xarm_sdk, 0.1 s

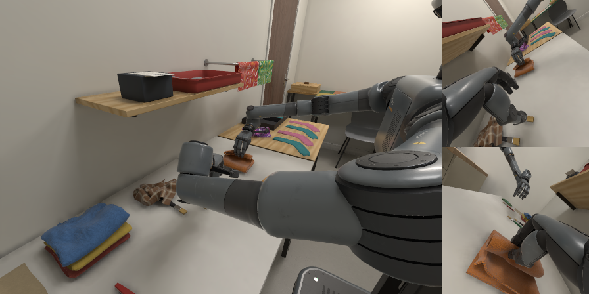R 634 -145 840, -2 45 -89, -2 89 45, 4, tips 15 30 123, 24 50 125, 6 51 126, -13 49 121. L 549 239 940, 10 -24 -97, -36 90 -26, 54, tips 16 -12 123, 27 -82 124, 6 -82 124, -16 -82 121. Base. Camera 263 689 1317, 46 -77 -43, -85 -52 2
right.set_servo_cartesian([633.7, -145.1, 839.7, 153.5, -0.3, -178.4])
right.set_gripper_position(34)
right.move_thumb(15.0, 29.9, 122.8)
right.move_index(23.7, 49.9, 124.8)
right.move_middle(5.6, 50.5, 126.3)
right.move_ring(-12.7, 48.8, 121.2)
left.set_servo_cartesian([549.1, 239.1, 940.0, -165.1, 0.1, -158.4])
left.set_gripper_position(478)
left.move_thumb(16.3, -11.8, 123.3)
left.move_index(26.8, -82.4, 124.4)
left.move_middle(5.6, -82.0, 124.4)
left.move_ring(-15.8, -82.3, 120.8)
base.move(0.0, 0.0, 0.0)

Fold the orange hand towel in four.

right.set_servo_cartesian([634.1, -155.8, 830.6, 152.5, -0.4, -178.2])
right.set_gripper_position(4)
right.move_thumb(22.0, 70.7, 103.1)
right.move_index(21.6, 24.2, 111.1)
right.move_middle(5.6, 35.5, 117.3)
right.move_ring(-12.7, 48.3, 121.3)
left.set_servo_cartesian([549.0, 239.1, 940.1, -165.1, 0.1, -158.4])
left.set_gripper_position(483)
left.move_thumb(16.2, -11.6, 123.3)
left.move_index(26.8, -83.3, 124.4)
left.move_middle(5.6, -82.1, 124.4)
left.move_ring(-16.2, -82.5, 120.6)
base.move(0.2, 0.0, 0.0)
